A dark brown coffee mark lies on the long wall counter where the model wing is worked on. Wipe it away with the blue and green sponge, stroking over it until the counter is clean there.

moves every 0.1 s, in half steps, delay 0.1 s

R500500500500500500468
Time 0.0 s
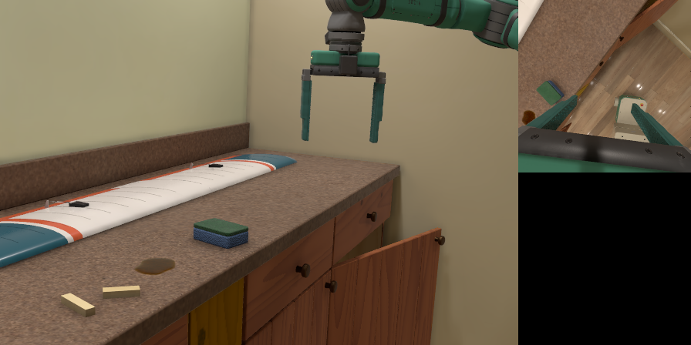C511 R539548561500600500600500506128e629483597

R486506495502494501500
R464518489503486500500
R443530484504476501500
R426538480506468502500
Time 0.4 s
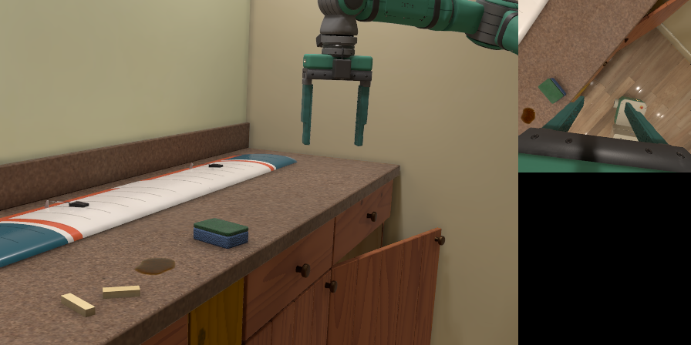C511 R532551559500600502599500516096e621485596

R418542477508466503500
R414542476508466503500
R416542477508466503500
R414542476507466505500
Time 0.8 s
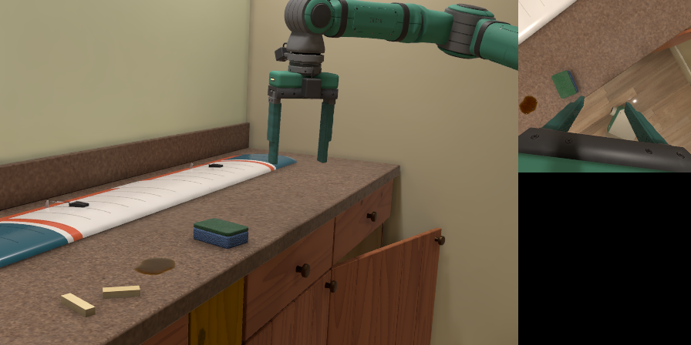C511 R513561554498600507591499542096e603491590

R414542476508466506500
R416542477508464506500
R417544476505466506500
R420548478505468506500
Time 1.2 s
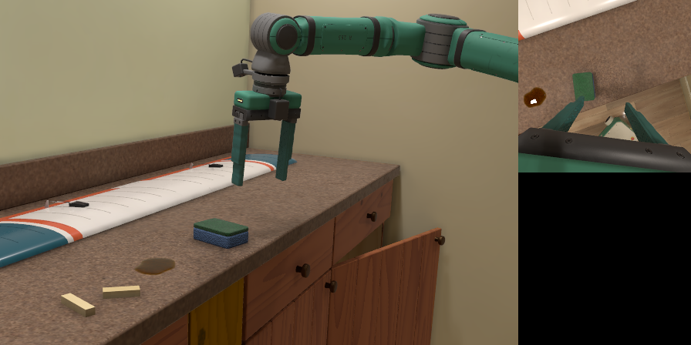C511 R495570548492599510577500564096e588497582

R432548482505472506500
R449546486504480505500
R462540491502486504500
R476530493502490504500
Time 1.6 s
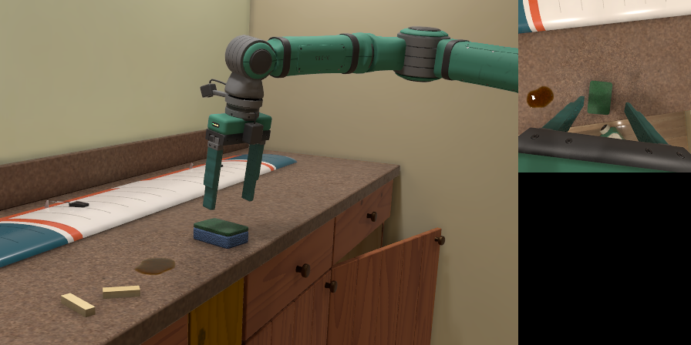C511 R483580545488599511565499576096e579504576

R488516496
R496506499
hold
hold
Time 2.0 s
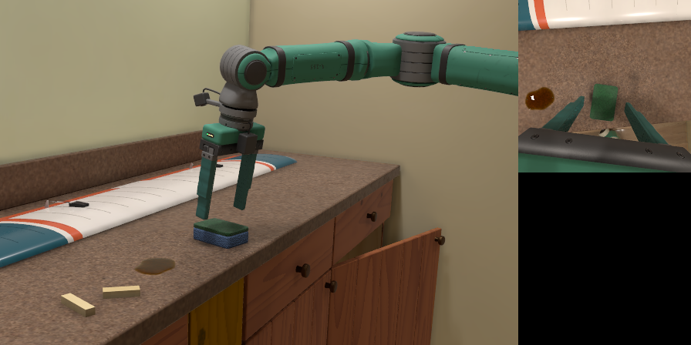C511 R481583544487598511564500577096e579505576

R502502501
R500518500
R500538500
R500544500
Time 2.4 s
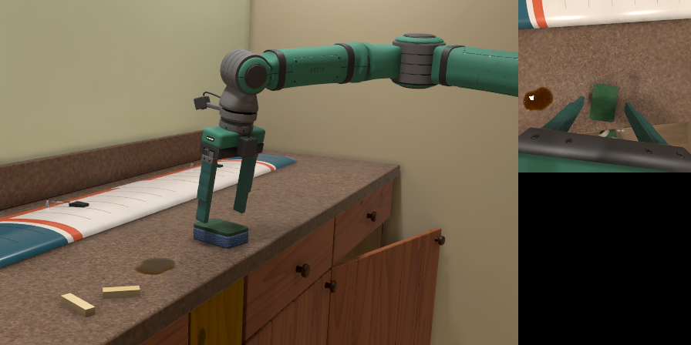C511 R481587544487598511564500577096e578507576

R499540502
R499528502
R500518500499500502460
R501508498499500502460
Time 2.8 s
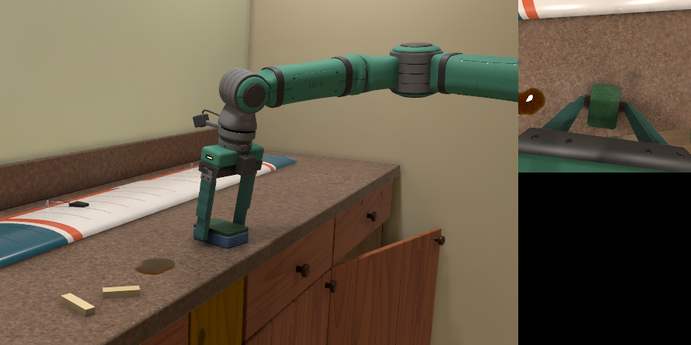C511 R481593544487598511564500577096e578511576

R500504500500500500460
R500500500500500500483
hold
hold
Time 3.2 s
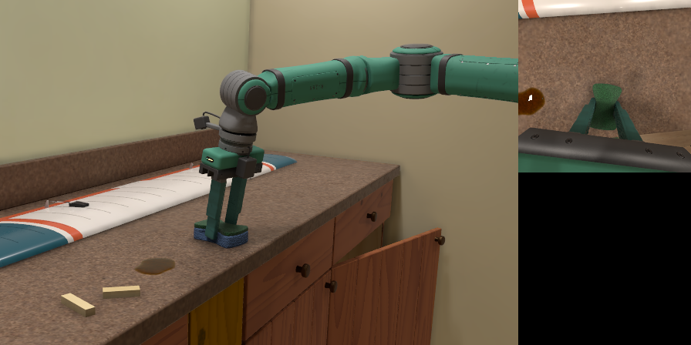C511 R481594544486598511564500577042e578511576

R500502500
hold
hold
R491482481
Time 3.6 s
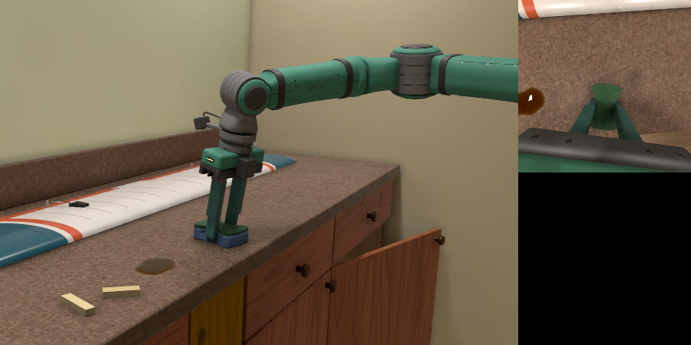C511 R481594544486598511564500577042e578511576

R480466459
R469472432
R463488418
R461496416
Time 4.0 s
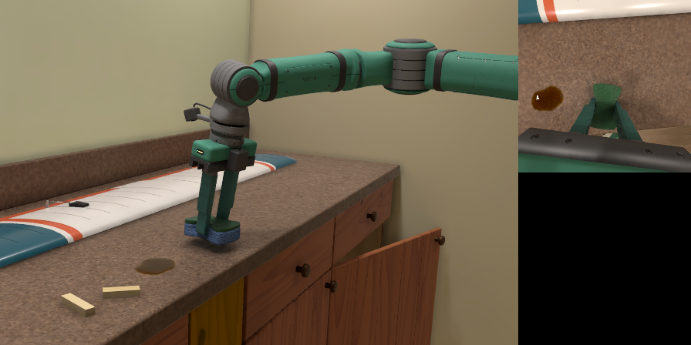C511 R475589531486598511564500577042e570509567

R466502427
R476512447
R486518468500498500500
R493514485
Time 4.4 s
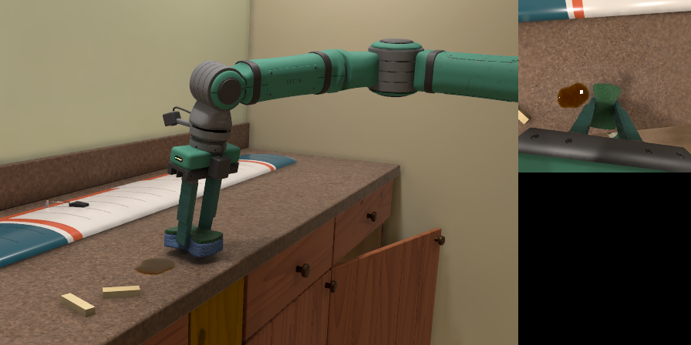C511 R469591519487599511563500577042e563510558

hold
hold
hold
R488516489
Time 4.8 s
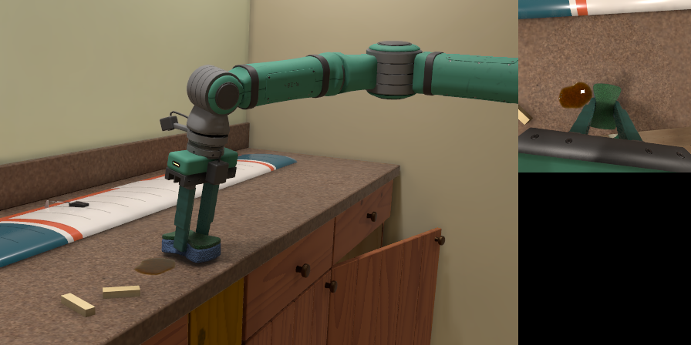C511 R469592518487598511563500577042e562511558

R474530474
R463524459
R457512450
R451510444
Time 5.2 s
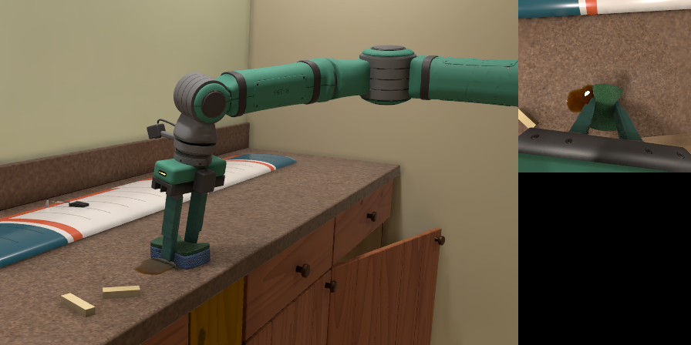C511 R462595511487599511563499577042e556514548

R450508443
R450508443
R450508446
R453508452
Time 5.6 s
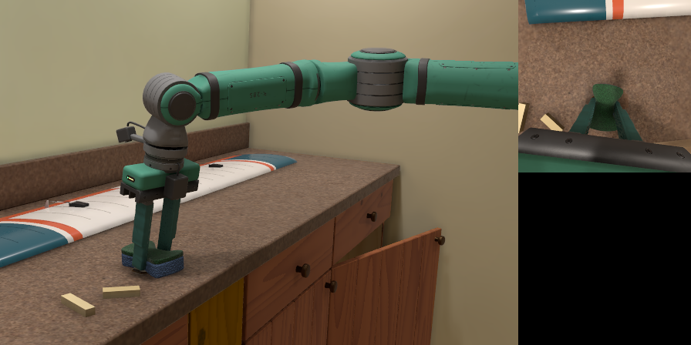C511 R451595499488599511563499577042e549516530

R459508464
R479508492
R502508521
R523508543
